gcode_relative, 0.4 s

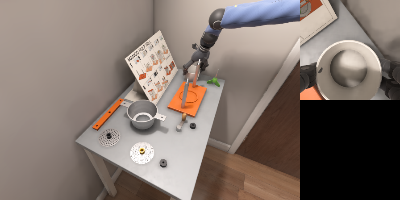R 993 -474 59, 29 -7 -95, -25 -97 -1, 89, tips 0 -59 176, 15 53 178, -15 52 178. Base. Camera 453 280 618, 59 -44 -68, -60 -80 -1

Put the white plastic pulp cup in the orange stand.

G91 G1 X0.2 Y4.7 Z34.1 A0.1 B-0.4 C0.0 S74.1
